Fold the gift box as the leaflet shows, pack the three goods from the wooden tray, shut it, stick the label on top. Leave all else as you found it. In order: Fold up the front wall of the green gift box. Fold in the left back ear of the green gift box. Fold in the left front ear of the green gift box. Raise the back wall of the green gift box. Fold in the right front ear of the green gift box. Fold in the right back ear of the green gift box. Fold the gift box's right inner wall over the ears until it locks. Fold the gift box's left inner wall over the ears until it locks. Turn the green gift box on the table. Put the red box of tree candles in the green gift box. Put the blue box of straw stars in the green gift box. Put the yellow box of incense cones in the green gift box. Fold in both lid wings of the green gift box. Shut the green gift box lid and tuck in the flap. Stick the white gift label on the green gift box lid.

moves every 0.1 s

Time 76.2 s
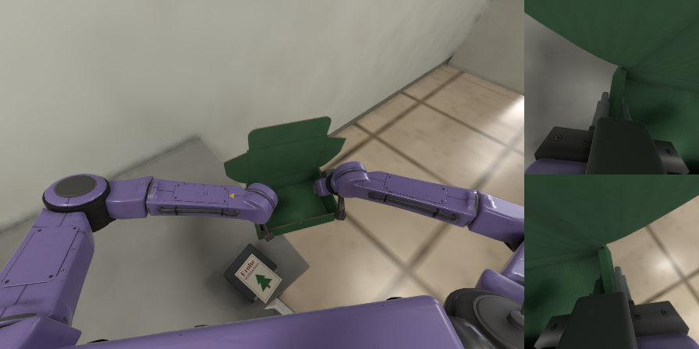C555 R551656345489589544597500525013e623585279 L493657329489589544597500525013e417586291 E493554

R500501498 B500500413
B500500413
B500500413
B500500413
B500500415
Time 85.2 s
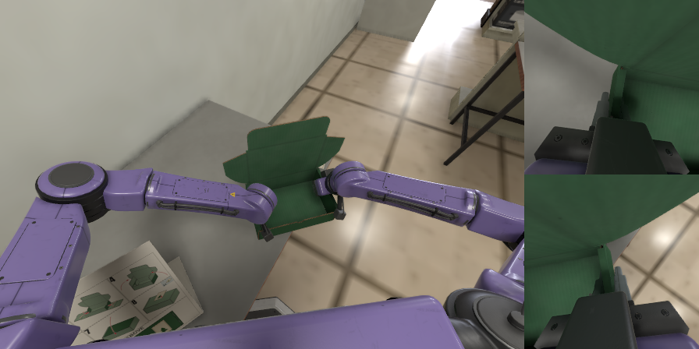C555 R551656346488589544597500525013e624585276 L493657329488589544597500525013e421579296 E493554

R488500508 L488500509
R476500516500501500500 L476500518500501500500
R467500522 L466500525
R463499524500501500500 L463500527500501500500e471499489
R464499524500501500500 L463500527500501500500
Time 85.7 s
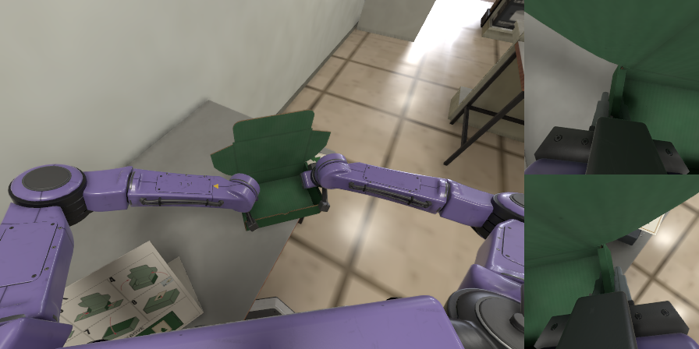C555 R540657353489589544597500524013e618589284 L482657337490589544597500524013e414578293 E493554

R465499523500501500500 L464499527500501500500
R465499523e468511526 L464500527
R465499523501501500500e467511524 L464499527501501501500
R464499524501501500500e466510522 L463500527501501501500
R466501522 L465502525
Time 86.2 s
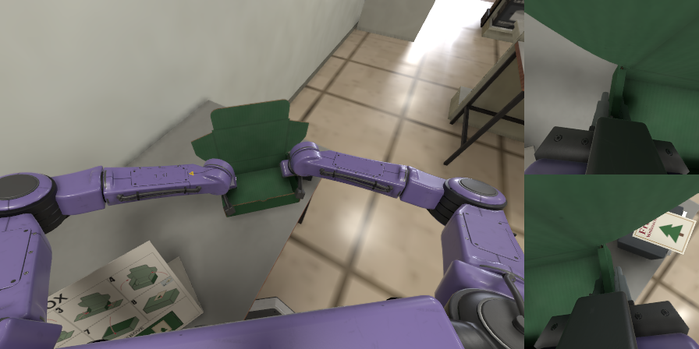C555 R525657363490589545598500522013e603593296 L467657349490589544598500521013e403578288 E493554

R476512516500501500500 L475512518
R488524508 L488524509
R497534502 L497533502e505519500
R501537499 L501536500
R501537499e493517496 L501537500
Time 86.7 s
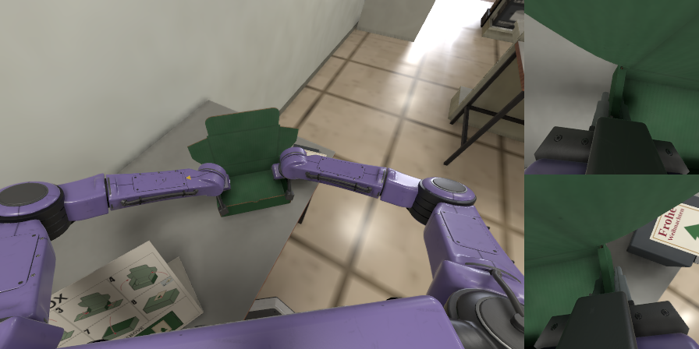C555 R520668367490589545598500521013e595597299 L462668353490589544598500521013e403583287 E493554

R500537499 L500537500
R499537499 L499537500
R500535499 L500535499
R501525499 L500524499
R501513499 L500512500
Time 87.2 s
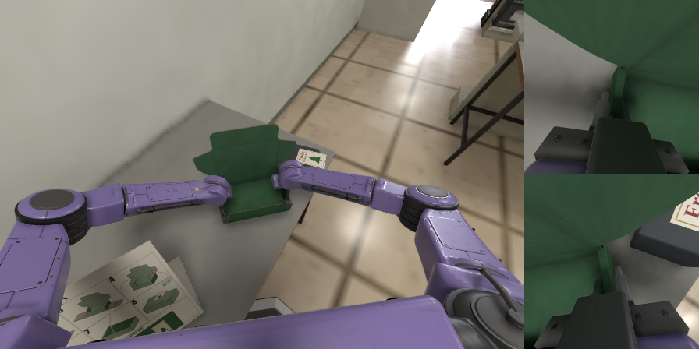C554 R520681367491589544598500521013e591603299 L462681353490590544598500521013e407590288 E493554

hold
hold
R500503500
E502500
E518500
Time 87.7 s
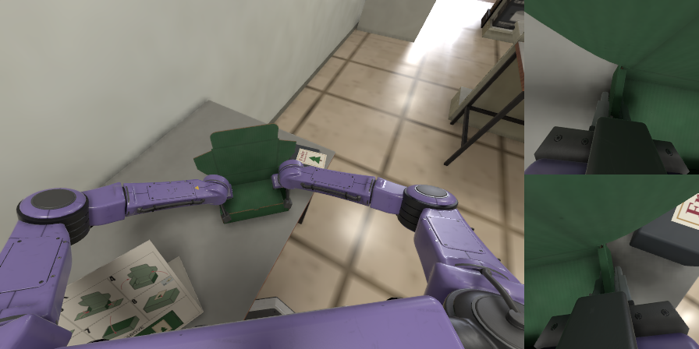C554 R521682367491590543598500520013e591603299 L463682353491590543598500521013e408590289 E493554

E547500
E581500
E608500
E620500
E614500
